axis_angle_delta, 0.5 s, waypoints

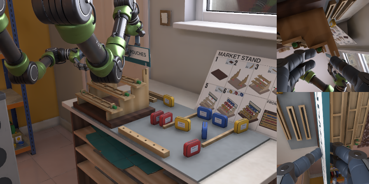R 633 50 1126, -6 22 -97, -97 20 11, 0, tips 0 -8 143, 12 7 146, -12 7 146. L 620 300 1041, 4 -96 -28, 90 -9 42, 25, tips 0 22 146, 12 -20 147, -12 -20 147. Base. Camera -421 -873 1419, 73 60 -33, 63 -78 -3

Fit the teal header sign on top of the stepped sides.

right position: -1.5 0.1 -0.1; rotation: 0.14 0.98 0.17 1.4; thumb: 0.0 2.5 -1.5; index: 0.0 -2.1 -1.2; middle: 0.0 -2.4 -1.3
left position: 0.0 0.0 0.0; rotation: 0.85 0.32 0.42 0.1; gripper: 2.5; thumb: 0.0 0.0 0.0; index: 0.0 0.0 0.0; middle: 0.0 0.0 0.0
base: 0.0 0.0 0.0
